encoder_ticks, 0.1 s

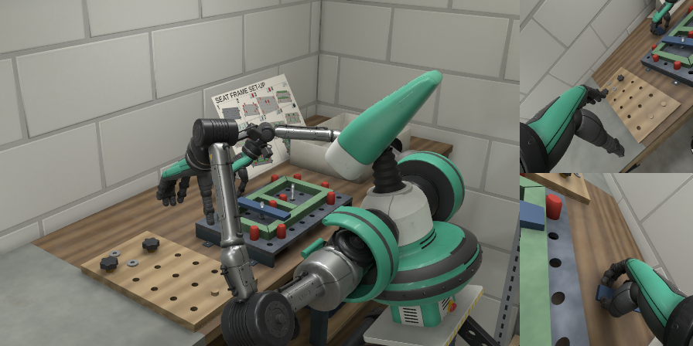R joints 112 42 -89 81 99 -57 -11, 661 -120 22, 1 0 -100, 66 75 0, 25, tips 9 31 122, 23 70 125, 6 72 124, -10 41 62, -21 39 55. L joints 134 92 -57 113 108 -108 15, 358 382 270, 0 0 -100, -97 24 0, 96, tips 15 12 123, 21 -106 124, 4 -106 125, -13 -107 122, -28 -104 102. Torso joints 121. Base. Camera -371 1155 804, 54 -74 -40, -81 -59 1
3323,2522,1030,2970,3177,1394,1922,25,9,31,122,23,70,125,6,72,124,-10,41,62,-21,39,55,3572,3096,1401,3334,3280,821,2214,96,15,12,123,21,-106,124,4,-106,125,-13,-107,122,-28,-104,102,121,0,0,2048

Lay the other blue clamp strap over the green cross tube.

3328,2521,1037,2966,3183,1378,1924,52,17,11,124,24,78,125,6,79,125,-10,41,63,-22,39,56,3573,3096,1403,3334,3280,820,2215,96,15,12,123,21,-106,124,4,-106,125,-13,-107,122,-28,-104,102,121,0,0,2048
